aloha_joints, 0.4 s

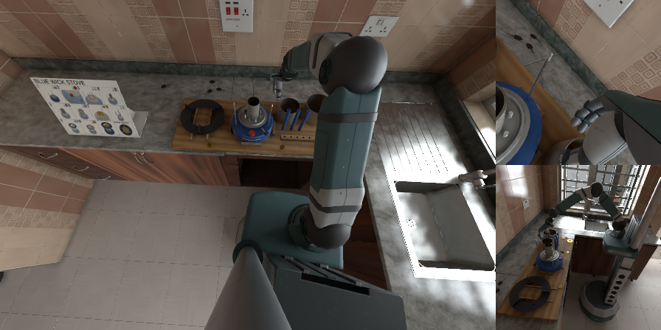R joints -15 39 90 25 0, 654 173 214, -17 -4 -99, 95 25 -17, 38, tips 15 19 125, 24 72 125, 6 72 126. Torso joints 784. Base. Head 12 67. Camera -3 185 831, 38 8 -92, 20 -98 0
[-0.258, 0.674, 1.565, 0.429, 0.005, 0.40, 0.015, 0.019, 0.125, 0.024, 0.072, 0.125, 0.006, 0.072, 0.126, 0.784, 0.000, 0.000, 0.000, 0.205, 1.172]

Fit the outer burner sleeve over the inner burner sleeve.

[-0.138, 0.959, 1.136, 0.746, -0.002, 0.24, 0.015, 0.027, 0.123, 0.023, 0.063, 0.125, 0.006, 0.062, 0.124, 0.784, 0.000, 0.000, 0.000, 0.205, 1.172]
